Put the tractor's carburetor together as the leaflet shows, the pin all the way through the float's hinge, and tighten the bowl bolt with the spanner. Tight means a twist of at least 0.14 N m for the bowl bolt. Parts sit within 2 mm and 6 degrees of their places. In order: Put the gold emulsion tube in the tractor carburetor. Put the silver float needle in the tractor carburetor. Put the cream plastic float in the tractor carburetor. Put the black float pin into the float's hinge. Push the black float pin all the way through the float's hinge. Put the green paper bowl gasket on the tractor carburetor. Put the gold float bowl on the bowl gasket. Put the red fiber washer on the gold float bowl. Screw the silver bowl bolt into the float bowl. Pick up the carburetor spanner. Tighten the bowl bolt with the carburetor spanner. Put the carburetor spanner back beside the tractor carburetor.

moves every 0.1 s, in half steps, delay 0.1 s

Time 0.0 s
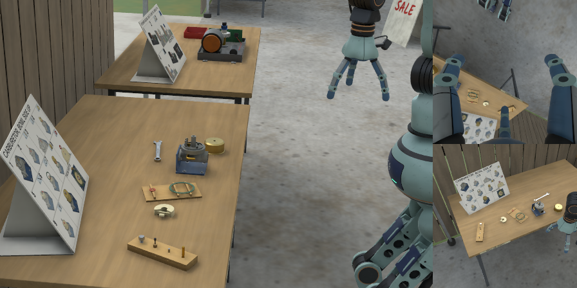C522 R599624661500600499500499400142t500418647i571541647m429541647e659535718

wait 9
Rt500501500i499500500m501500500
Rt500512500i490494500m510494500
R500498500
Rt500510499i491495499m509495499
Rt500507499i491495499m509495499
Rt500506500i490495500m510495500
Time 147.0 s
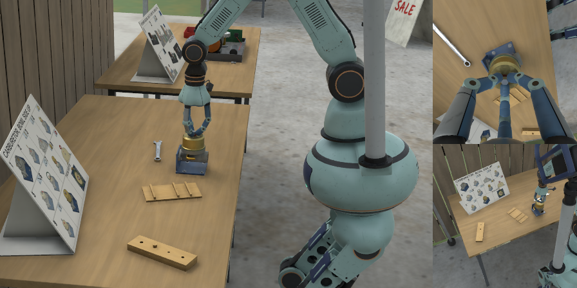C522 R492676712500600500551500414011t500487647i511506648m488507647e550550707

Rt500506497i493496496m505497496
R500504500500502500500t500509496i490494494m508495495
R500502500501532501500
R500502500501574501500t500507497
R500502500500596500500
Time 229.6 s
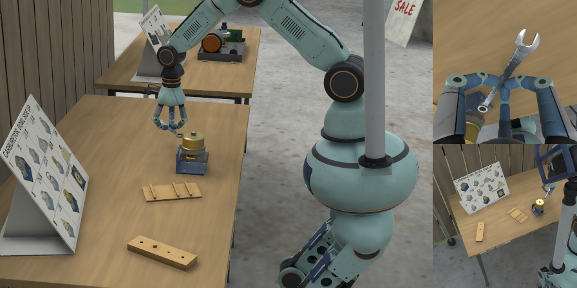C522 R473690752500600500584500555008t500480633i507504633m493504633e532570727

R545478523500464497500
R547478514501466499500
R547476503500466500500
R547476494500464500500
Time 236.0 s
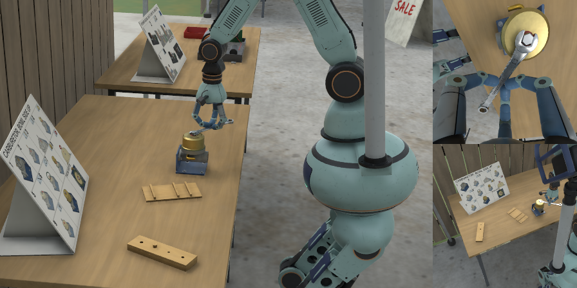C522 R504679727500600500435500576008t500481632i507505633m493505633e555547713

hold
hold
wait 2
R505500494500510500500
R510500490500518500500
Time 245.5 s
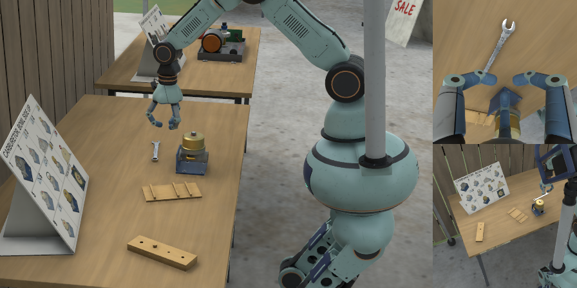C522 R470685741500600500600500506031t500477633i520512632m480512632e533567721

hold
hold
hold
hold
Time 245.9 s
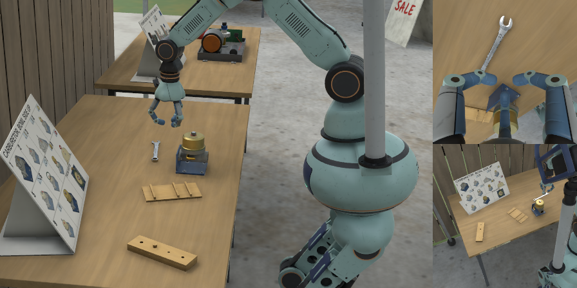C522 R472683741500600500600500506031t500477633i520512632m480512632e535564721

R500498500
hold
hold
hold
hold
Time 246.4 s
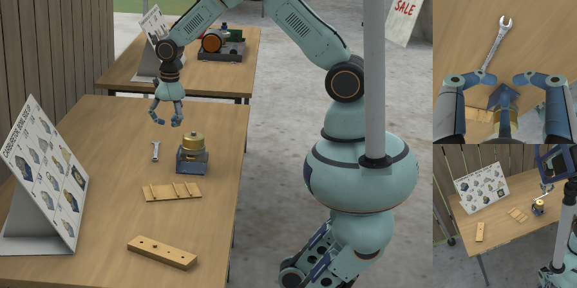C522 R472683741500600500600500506031t500477633i520512632m480512632e535564721

hold
hold
hold
hold
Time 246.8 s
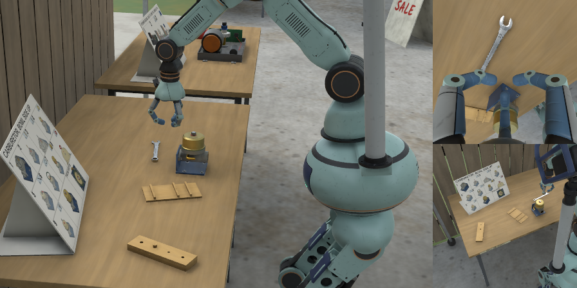C522 R472683741500600500600500506031t500477633i520512632m480512632e535564721

hold
hold
hold
hold
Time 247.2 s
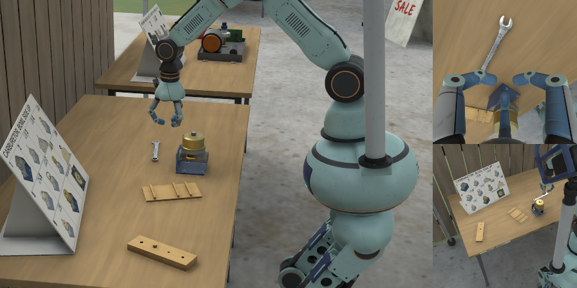C522 R472683741500600500600500506031t500477633i520512632m480512632e535564721

done
